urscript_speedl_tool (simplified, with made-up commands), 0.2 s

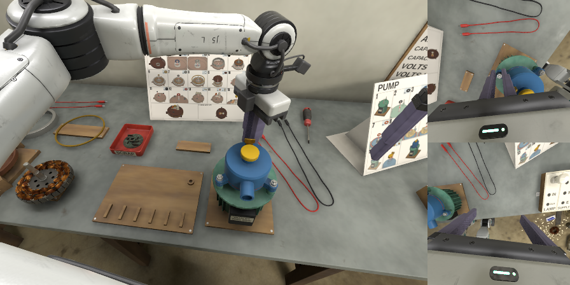R 374 281 205, 0 100 0, 93 0 -37, 128. L 96 377 346, 0 100 0, 46 0 -89, 18. Base. Head 15 48. Camera 560, 0 74 67, 100 0 0

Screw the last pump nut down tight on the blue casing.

right: speedl(in_tool([0.000, 0.000, 0.000, 0.00, 0.00, 0.00]), a=5)
right: rq_move(0)
left: speedl(in_tool([-0.003, -0.016, 0.001, 0.00, -0.01, -2.03]), a=5)
left: rq_move(219)
set_base([0.000, 0.000, 0.00])
set_head([0.00, 0.00])
